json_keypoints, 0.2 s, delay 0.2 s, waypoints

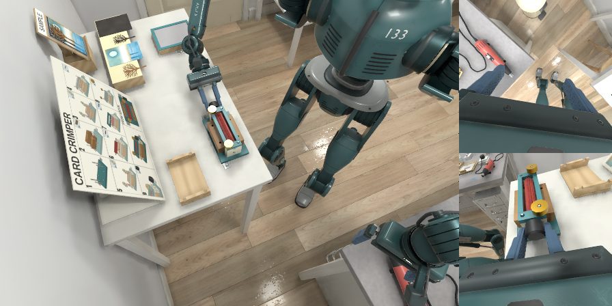R 329 -311 55, 44 75 -50, 87 -50 1, 33. L 498 299 202, 0 0 -100, 0 -100 0, 110. Base. Camera 761 78 832, -37 -27 -89, -61 79 1
{"right": {"points": [277.1, -400.9, 114.5, 306.6, -297.7, 54.9, 352.2, -323.9, 55.2]}, "left": {"points": [498.1, 299.0, 322.2, 498.5, 233.9, 202.3, 498.4, 363.9, 202.1]}, "base": [0.0, 0.0, 0.000]}

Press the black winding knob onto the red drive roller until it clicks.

{"right": {"points": [276.8, -400.0, 115.9, 298.2, -292.5, 55.2, 360.6, -329.1, 55.3]}, "left": {"points": [498.2, 299.2, 322.9, 498.2, 234.2, 202.9, 498.2, 364.2, 202.9]}, "base": [0.2, 0.6, 0.000]}
